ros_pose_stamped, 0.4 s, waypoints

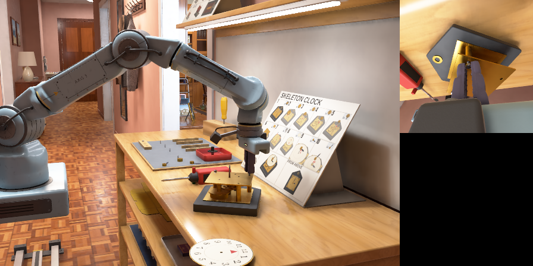R 644 -294 92, 0 0 -100, -1 -100 0, 8. Base. Camera 171 -1254 387, 32 93 -19, 94 -33 0
pose: {position: {x: 0.6445, y: -0.2941, z: 0.0919}, orientation: {x: 1.000, y: -0.004, z: 0.001, w: 0.001}}
gripper: {position: 0.0075}
base: {forward: 0.0000, left: 0.0000, turn_left: 0.000}

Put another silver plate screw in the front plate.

pose: {position: {x: 0.6445, y: -0.2941, z: 0.0869}, orientation: {x: 1.000, y: -0.004, z: 0.001, w: 0.001}}
gripper: {position: 0.0000}
